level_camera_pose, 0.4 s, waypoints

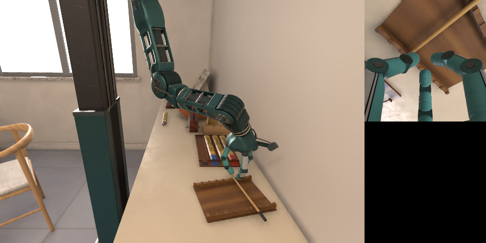R 190 384 548, -1 100 0, -85 0 -53, 20, tips 0 -18 153, 16 9 152, -16 9 152. Base. Camera 460, 0 35 94, 100 -1 0
R547596387499600500415500447020t500500500i500500500m500500500 B500500500

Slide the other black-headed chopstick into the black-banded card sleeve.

R551599379500600500403500477021 B500500499
